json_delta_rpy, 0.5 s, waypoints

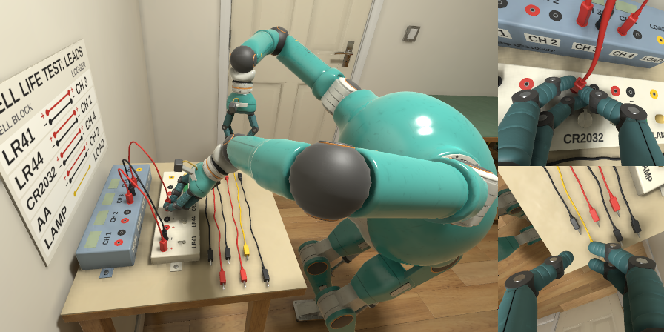R 423 -198 121, -1 13 -99, 91 -42 -6, 18, tips 0 -18 145, 12 17 147, -12 17 146. L 618 -1 52, 65 -17 -74, -2 -98 22, 0, tips 0 5 142, 12 -14 147, -12 4 143. Base. Camera 553 550 526, -18 -82 -55, -98 16 8

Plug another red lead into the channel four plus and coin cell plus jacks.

{"right": {"position": {"x": 0.2, "y": -0.1, "z": -0.1}, "thumb": {"thumb_x": 0.0, "thumb_y": 0.2, "thumb_z": 0.0}, "index": {"index_x": 0.0, "index_y": -0.2, "index_z": 0.0}, "middle": {"middle_x": 0.0, "middle_y": 0.1, "middle_z": 0.0}}, "left": {"position": {"x": -0.3, "y": 0.5, "z": -12.8}, "rotation": {"roll": 0.0, "pitch": 0.3, "yaw": 0.0}, "thumb": {"thumb_x": 0.0, "thumb_y": -25.0, "thumb_z": -17.1}, "index": {"index_x": 0.0, "index_y": 26.5, "index_z": -13.0}, "middle": {"middle_x": 0.0, "middle_y": 16.8, "middle_z": -10.5}}, "base": {"forward": 0.0, "left": -0.1, "turn_left": 0.0}}
